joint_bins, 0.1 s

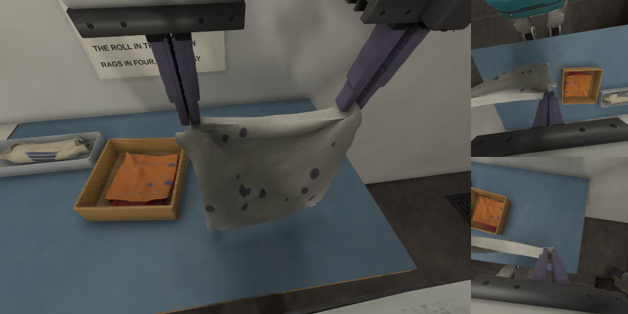R joints 119 55 -79 118 113 -107 70, 372 -225 340, 18 1 -98, -4 -100 -2, 10. L joints 119 15 -81 99 111 -100 -95, 381 7 341, 17 -1 -99, 4 100 0, 2. Torso joints 375. Base. Head -10 50. Camera 146 -14 520, 63 -11 -76, -18 -98 0

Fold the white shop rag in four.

129 126 130 134 137 128 138 15 127 133 132 136 135 127 134 7 128 128 128 128 128 128
